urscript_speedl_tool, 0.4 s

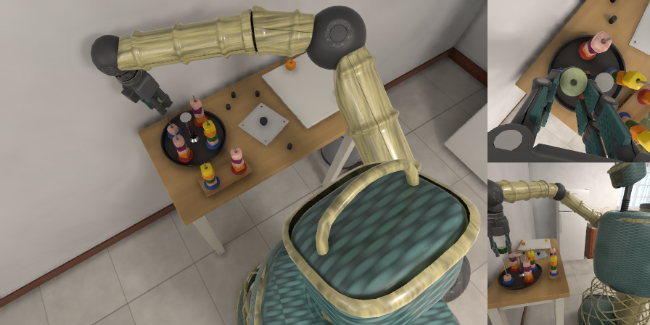R -293 705 552, 13 98 17, 83 -1 -56, 33. Base. Camera 905, -5 90 44, 100 6 0

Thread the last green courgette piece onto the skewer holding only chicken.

speedl(in_tool([-0.027, -0.019, 0.002, 0.00, 0.01, 0.00]), a=5)
rq_move(186)
set_base([0.000, 0.000, 0.000])
